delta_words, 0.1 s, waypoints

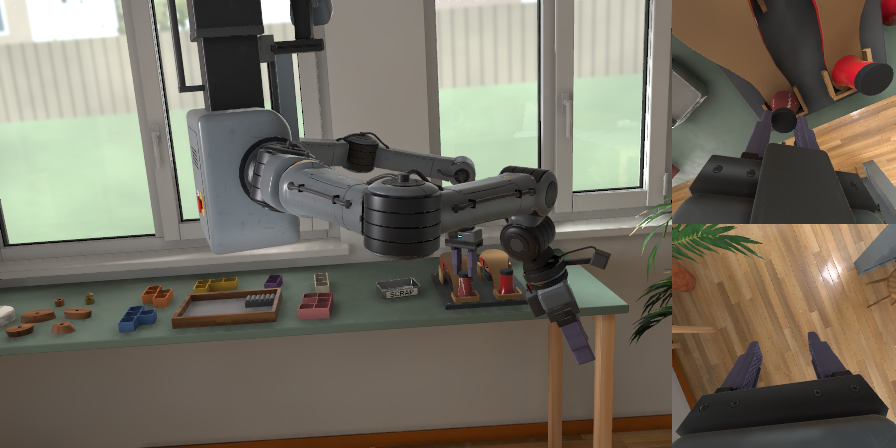R 371 470 980, 39 92 -9, -22 0 -97, 65. L 324 574 1731, 0 100 0, 77 0 -64, 34. Base. Camera 655, -2 23 97, 100 8 0

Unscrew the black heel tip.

R right 0 tipaway 0 L right 0 ccw 8 close 14 B500500500
